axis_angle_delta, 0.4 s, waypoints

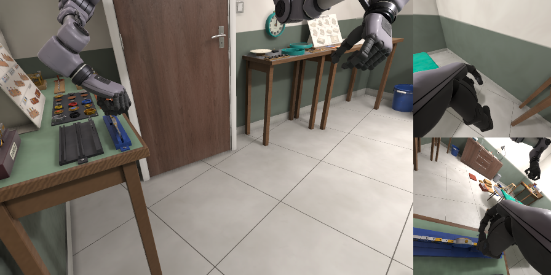R 310 -417 921, -1 3 -100, 20 98 3, 0, tips 15 38 108, 21 50 110, 5 44 72, -11 40 64, -27 38 57. L 608 107 1056, -28 -57 -77, -93 35 7, 32, tips 15 -14 109, 24 -79 111, 5 -43 74, -11 -40 66, -27 -38 59. Base. Camera 1064 -370 1197, -85 26 -47, 32 94 -6

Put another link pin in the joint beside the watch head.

right position: 0.1 -0.4 0.0; thumb: 0.0 0.1 0.0; index: 0.0 -0.1 0.0; middle: 0.0 0.0 0.0; ring: 0.0 0.0 0.0; little: 0.0 0.0 0.0
left position: 0.0 0.0 0.0; rotation: -0.78 0.63 0.01 0.1; gripper: 3.2; thumb: 0.0 0.0 0.0; index: 0.0 0.0 0.0; middle: 0.0 0.0 0.0; ring: 0.0 0.0 -0.1; little: 0.0 0.0 0.0
base: 0.0 0.0 0.0
